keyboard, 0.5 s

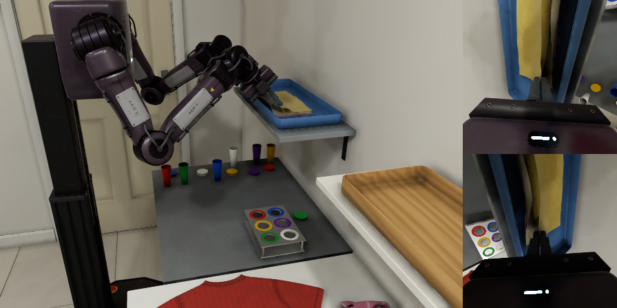R 147 376 1198, 67 73 16, 71 -69 16, 2. L 101 377 1399, 67 72 15, -71 69 -16, 3. Base. Camera 797, 0 42 91, 100 1 0

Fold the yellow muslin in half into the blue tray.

R> a1 j1 z14 L> a1 j1 z13
